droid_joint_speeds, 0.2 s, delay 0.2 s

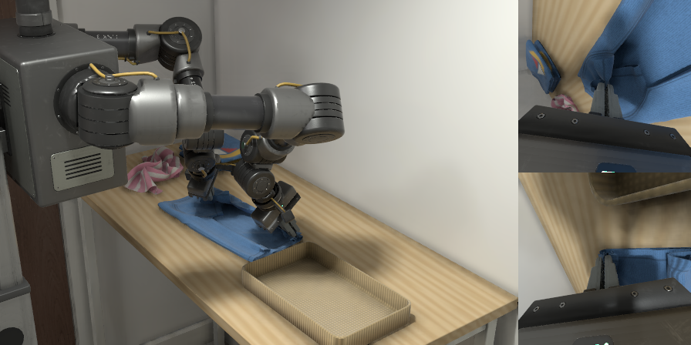R joints 85 20 -124 106 -47 -47 -106, 555 -148 31, 57 5 -82, -82 -7 -57, 4. L joints 91 -16 -133 96 -82 -15 152, 478 102 49, 39 45 -81, -70 -43 -58, 4. Torso joints 792. Base. Camera -408 -1358 867, 53 74 -41, 81 -58 0

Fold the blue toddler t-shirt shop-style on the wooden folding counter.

[-0.03, 0.01, -0.03, 0.00, 0.07, -0.10, -0.05, 1.00, -0.05, 0.05, -0.04, 0.12, 0.06, -0.25, 0.20, 0.95, 0.000, 0.000, 0.000, 0.00]
